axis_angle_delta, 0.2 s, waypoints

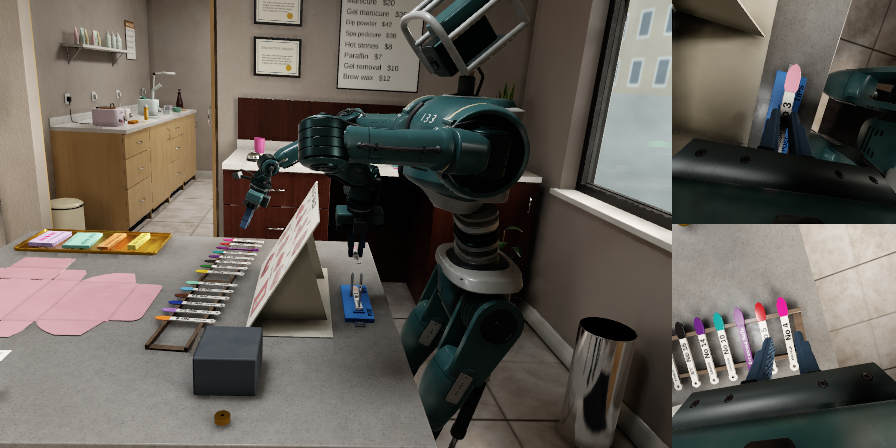R 578 -434 77, 35 -3 -94, -9 -100 0, 28. L 253 -23 134, 1 -27 -96, -100 -3 0, 12. Base. Camera 375 1177 547, -6 -96 -28, -100 4 5

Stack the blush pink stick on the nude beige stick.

right position: 0.0 0.0 0.0
left position: 0.2 -0.1 -2.4; rotation: -0.03 0.02 -1.00 2.0; gripper: 0.0
base: 0.0 0.0 0.0
